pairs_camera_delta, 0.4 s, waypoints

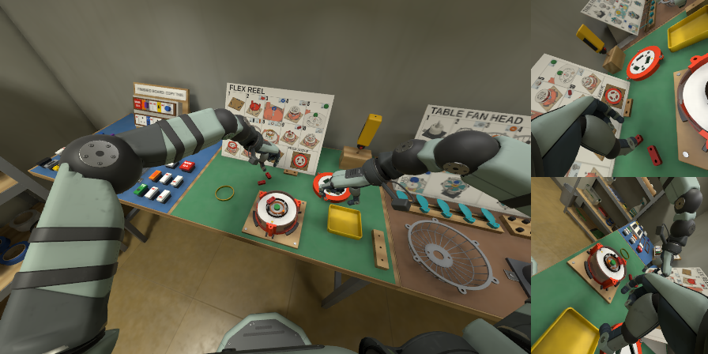R 197 63 494, 0 68 73, -92 -28 26, 38, tips 12 4 96, 12 74 96, 5 36 62, -9 33 55. L 15 -37 627, 0 69 73, -86 38 -36, 18, tips 13 -19 104, 13 -61 105, 6 -36 62, -8 -34 55. Base. Camera 520, 0 -69 -72

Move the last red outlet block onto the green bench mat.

R: position x=+0 y=+0 z=+0 rotation rx=+0.1 ry=+0.0 rz=+0.0 grip=-1 thumb thumb_x=+0 thumb_y=+0 thumb_z=+1 index index_x=+0 index_y=+0 index_z=+0 middle middle_x=+0 middle_y=+0 middle_z=+0 ring ring_x=+0 ring_y=+0 ring_z=+0 | L: position x=+2 y=+77 z=-81 rotation rx=-0.1 ry=-6.3 rz=-7.3 grip=+8 thumb thumb_x=+0 thumb_y=+7 thumb_z=+0 index index_x=+0 index_y=-5 index_z=+0 middle middle_x=+0 middle_y=+0 middle_z=+0 ring ring_x=+0 ring_y=+0 ring_z=+0 | base forward=+0 left=+0 turn_left=+0.0
